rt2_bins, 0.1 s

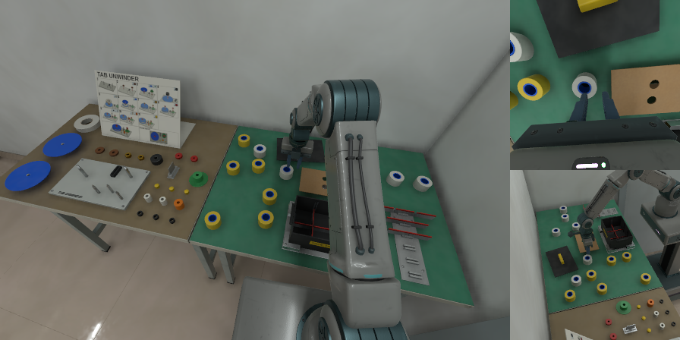R 633 113 879, -1 1 -100, -6 -100 -1, 27. Base. Camera 0 163 1570, 64 11 -76, 17 -99 0

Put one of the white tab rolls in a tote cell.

0 130 129 125 128 128 128 193 128 128 128
